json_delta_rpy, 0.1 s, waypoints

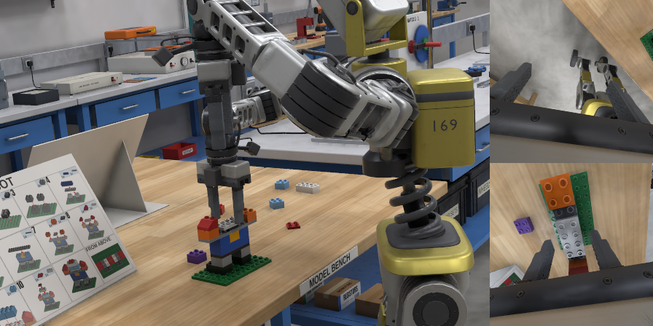R 369 -97 124, 0 0 -100, -84 55 0, 54. L 311 290 380, 0 0 -100, 0 -100 0, 110. Base. Camera 144 1558 628, 10 -97 -23, -99 -9 -8

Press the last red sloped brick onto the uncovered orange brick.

{"right": {"position": {"x": 1.5, "y": -10.6, "z": 22.1}, "rotation": {"roll": 0.0, "pitch": 0.2, "yaw": -0.2}}, "left": {"position": {"x": -0.2, "y": 0.0, "z": -0.1}}}
